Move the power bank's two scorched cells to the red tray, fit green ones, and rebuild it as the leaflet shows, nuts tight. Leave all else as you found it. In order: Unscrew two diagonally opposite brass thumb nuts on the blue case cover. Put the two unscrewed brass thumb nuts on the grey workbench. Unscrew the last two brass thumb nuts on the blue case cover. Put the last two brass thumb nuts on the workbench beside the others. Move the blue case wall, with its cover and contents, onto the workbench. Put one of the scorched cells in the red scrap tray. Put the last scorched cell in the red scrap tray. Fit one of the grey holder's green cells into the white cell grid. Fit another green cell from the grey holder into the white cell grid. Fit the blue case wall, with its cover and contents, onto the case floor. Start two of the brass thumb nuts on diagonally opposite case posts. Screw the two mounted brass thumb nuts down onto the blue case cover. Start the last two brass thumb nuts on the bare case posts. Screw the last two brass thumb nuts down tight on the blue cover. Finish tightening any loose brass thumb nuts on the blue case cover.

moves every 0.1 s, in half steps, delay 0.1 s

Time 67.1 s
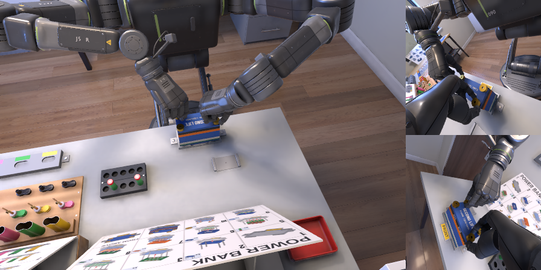C554 R477642370500600499578500438007t515531624i515562626m507544564r490541557l479540552e380577383 L505642364501600500595499469006t514468623i516438625m507456566r490459558l479460553e579586409

R501498502502424499500t501517495i503481494r499501499 L501496502498426501500m500499498r499499499l500499499
R499498503500424500500t501515495i502483494l500501499 L501496502498426501500e515446543
R499498503500426500500t502517495i503482494r500501499 L499498503498426501500
R498498501500426500500t502515496i503484495 L499498503500426500500
R498498501500426500500t502509498i502489497m500501499 L499498503500428500500e450394531
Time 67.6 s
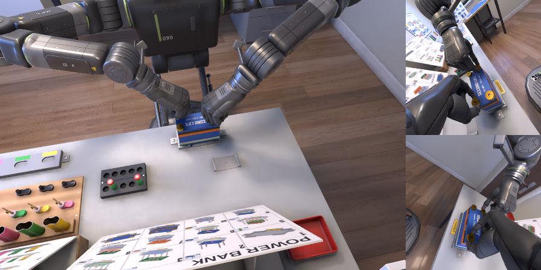C554 R477642370500600500600500500007t515532624i515562626m507545563r490543556l478542551e377586381 L505642364501600500594500535006t514468624i516438625m507455563r490458556l478458551e585574420

R499498503499436498500t501508498i501491497 L498498501500436500500
R499498503499448498500 L499498503500448500500
R499500503500454500500m500499501r500500501l500500501e531514481 L501498502500454500500e402412520
R501498502500458500500 L501498502500458500500t504485495r500499499e420438515
R501498502498458501500 L501498502500458500500e445464509
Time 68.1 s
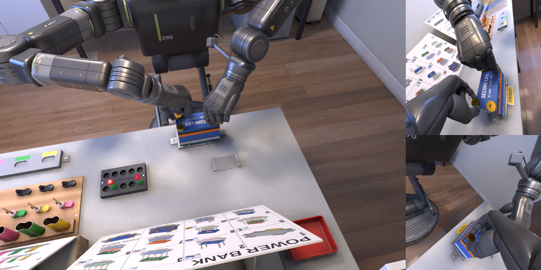C554 R477642370501600500586499552008t515531625i515562626m507545562r490543556l478542551e384594375 L505642365500600500563500578006t514468624i516438625m507455563r490458556l478458551e566548427

R501498502498460501500 L501498502500458500500e474486500
R501498502501458502500 L501498502500456500500e497504493
R501498502501448502500 L499498503498446501500e513520480
R501498502498434501500 L500498500498434501500e513528469
R501498502498428501500 L500498500498428501500e503532460
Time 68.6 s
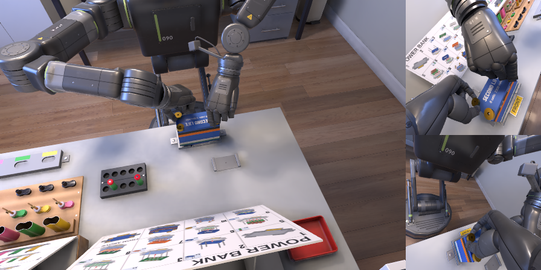C554 R477642370500600501558500581007t515531624i515563626m507544563r490543557l478542551e393596371 L505642365501600500527500596006t515467624i516438625m507455563r490457556l478458551e560545426

R499498503500428500500 L498498501500428500500e492534454
R499498503500440500500i502490497l501500500 L499498503500438500500e487530458
R501498502500454500500 L501498502500452500500e487522467
R501498502501474502500i501491498 L501498502500472500500t504485495
hold
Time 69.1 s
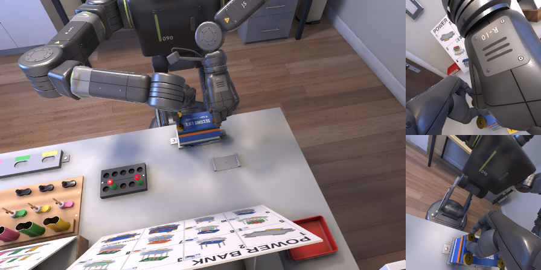C554 R477642370501600500505500600007t515531625i516562625m507544563r490543557l478542551e407597368 L505642365500600499470501595006t515468624i516438625m507455563r490457556l478458551e559552417

hold
hold
R499496503t500505499i501495499 L498496501t502491498i500508498
R499494503t500501500i500499500 L498492501500502500500t500499500i500501500
R499488503497506499500t500499500i500501500 L501486502500506500500t500501500i500499500
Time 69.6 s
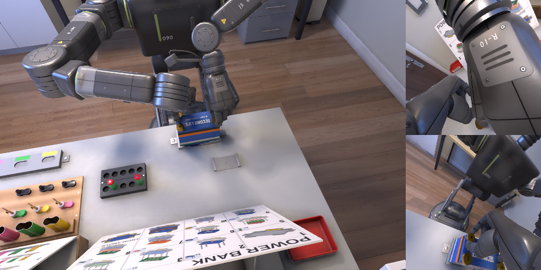C554 R477642370500600501501499600008t515531625i515563626m507544563r490543557l478542551e409597368 L505642365500600500466500594007t516468624i516438625m507455563r490457556l478458551e558553416

R499482503497516499500t500499500i500501500 L501482502500516500500t500501500i501499500
R499480503500538500500t500498500i500502500 L499480503500540500500t500501500i500498500
R501484502500562500500t500497500i500503500e448492510 L499484503500564500500t500502500m500500501r500500501
R500490500500580500500t500496500i500504500m500499505r500498503l500499501e433488516 L501490502500580500500t500504500m500501505r500503503l500500503
R500492500500588500500i500503499m500499504r500499503l501497503e423490522 L501494502500586500500i499498500m500500506r500502506l500501504
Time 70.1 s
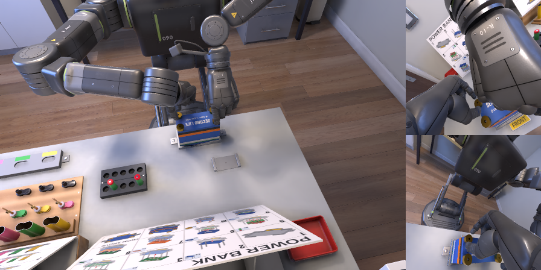C554 R477638370500600500527500596012t515528625i515565626m507544563r490543557l478542551e402596369 L505638365500600500493500600010t515471624i516435625m507455563r490457556l478458551e567554420

R498494501499586498500i500501499m500498505r500498507l501497504e424490526 L501494502500584500500m500500506r500501504l501502506
R499498503499580498500m499500506l500499505 L501496502500580500500m500500502r500500503l500501503
R499496503499574498500r500499505l500500504e442480528 L498496501498576501500i500499500m500500502r500500502l500500502e558580494
R499498503502574499500m499501504r500500502 L498500501498574501500m500500502r500500502l500500502e558614479
R500498500500576500500r500500501l500500502 L503500501500576500500r500500502e546628471
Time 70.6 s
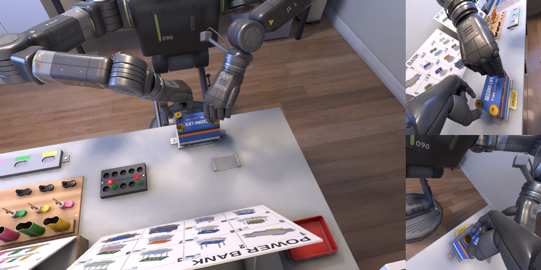C554 R477638370500600500585501552015t515525625i515568625m506543572r490540565l478539557e385592375 L504637365501600500562500579014t515474624i515433625m507456570r490460562l478460557e583567424

R501498502500578500500r500500501 L503498501502580499500m499500502r500500502e525622466
R499496503499580498500e475438534 L501498502500582500500m499500502r500500502e503608460
R499496503499578498500 L500500504500580500500m500500502r500500502l501501501
R499498503499576498500 L499500503500576500500m500500502
R500498504500576500500 L500496500500576500500
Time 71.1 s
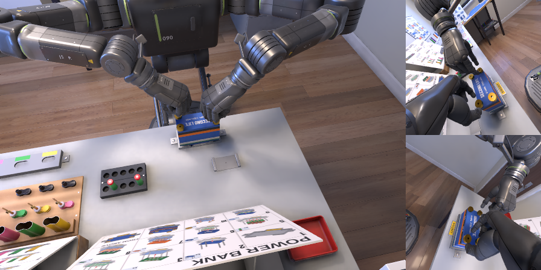C554 R477638370500600500599500485015t515525625i515568625m506543573r490540566l478539559e377579384 L505638365501600500598499520015t515474624i516432625m506456573r490460565l478460559e589595415

R500498504500576500500 L498498501500578500500e456518455
R501498502500578500500e532488487 L499500503500576500500
R500498500500584500500e542520466 L501500502499582498500
R500498500500596500500 L500498500499594498500
R500498500500606500500 L498498501499604498500
